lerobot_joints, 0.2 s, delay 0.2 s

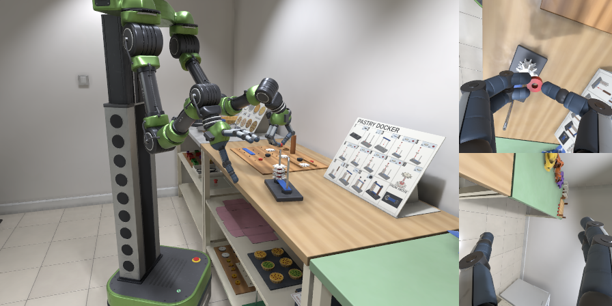R joints 35 9 121 0 -106 -1, 533 -537 226, 73 -50 -45, 37 -25 89, 126, tips 0 -75 146, 12 74 147, -12 74 147. L joints -39 39 72 -42 -99 -111, 607 -108 167, 2 2 -100, 75 66 3, 14, tips 0 16 129, 12 -14 131, -12 -14 131. Torso joints 676. Base. Camera 691 -1395 482, -22 94 -26, 97 23 1
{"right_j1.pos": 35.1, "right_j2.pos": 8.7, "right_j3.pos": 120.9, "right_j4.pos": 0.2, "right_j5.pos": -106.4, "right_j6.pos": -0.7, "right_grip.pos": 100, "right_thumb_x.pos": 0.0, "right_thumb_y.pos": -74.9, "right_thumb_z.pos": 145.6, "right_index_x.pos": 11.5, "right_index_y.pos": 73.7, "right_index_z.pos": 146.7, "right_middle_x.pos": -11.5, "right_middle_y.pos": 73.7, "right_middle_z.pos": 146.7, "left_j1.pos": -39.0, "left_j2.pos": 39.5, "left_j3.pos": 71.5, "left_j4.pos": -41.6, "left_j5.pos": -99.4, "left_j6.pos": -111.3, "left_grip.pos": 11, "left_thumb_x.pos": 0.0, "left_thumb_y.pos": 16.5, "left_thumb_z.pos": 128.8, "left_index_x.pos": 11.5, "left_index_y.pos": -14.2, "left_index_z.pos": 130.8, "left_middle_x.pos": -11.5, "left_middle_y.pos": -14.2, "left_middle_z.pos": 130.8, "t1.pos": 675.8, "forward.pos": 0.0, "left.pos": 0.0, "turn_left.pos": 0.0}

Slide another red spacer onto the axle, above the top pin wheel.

{"right_j1.pos": 35.1, "right_j2.pos": 8.7, "right_j3.pos": 121.0, "right_j4.pos": 0.2, "right_j5.pos": -106.5, "right_j6.pos": -0.7, "right_grip.pos": 100, "right_thumb_x.pos": 0.0, "right_thumb_y.pos": -74.8, "right_thumb_z.pos": 145.6, "right_index_x.pos": 11.5, "right_index_y.pos": 73.6, "right_index_z.pos": 146.8, "right_middle_x.pos": -11.5, "right_middle_y.pos": 73.6, "right_middle_z.pos": 146.8, "left_j1.pos": -41.0, "left_j2.pos": 42.6, "left_j3.pos": 65.6, "left_j4.pos": -40.9, "left_j5.pos": -95.7, "left_j6.pos": -110.5, "left_grip.pos": 0, "left_thumb_x.pos": 0.0, "left_thumb_y.pos": 13.1, "left_thumb_z.pos": 127.5, "left_index_x.pos": 11.5, "left_index_y.pos": -11.2, "left_index_z.pos": 129.4, "left_middle_x.pos": -11.5, "left_middle_y.pos": -11.1, "left_middle_z.pos": 129.5, "t1.pos": 675.8, "forward.pos": 0.1, "left.pos": 0.1, "turn_left.pos": 0.0}
